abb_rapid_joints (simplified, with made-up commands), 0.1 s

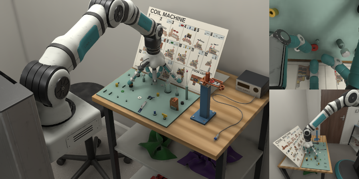R joints -17 73 59 0 48 -28, 709 200 22, 0 0 -100, 71 70 0, 26, tips 0 -21 133, 113 -37 129, 13 17 133, -12 16 132, -109 -35 133. Torso joints 789. Base. Camera -444 -944 1162, 54 60 -59, 71 -70 -6
MoveAbsJ [-17.0,72.7,59.1,0.2,47.9,-27.9], v10, fine, tool0;
g_MoveTo 25.8;
Set_thumb [0.0,-20.9,132.6];
Set_index [112.8,-36.6,129.1];
Set_middle [12.7,17.4,132.6];
Set_ring [-11.9,16.4,132.4];
Set_little [-108.6,-35.1,133.0];
Set_torso [788.6];
Set_base [0.0,0.0,0.0];

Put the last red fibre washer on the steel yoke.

MoveAbsJ [-17.0,74.4,57.7,0.2,47.6,-27.8], v80, fine, tool0;
g_MoveTo 26.0;
Set_thumb [0.0,-21.5,132.6];
Set_index [112.3,-36.4,129.9];
Set_middle [12.7,17.5,132.5];
Set_ring [-11.9,15.7,132.3];
Set_little [-112.8,-36.6,128.6];
Set_base [0.0,-0.1,0.0];
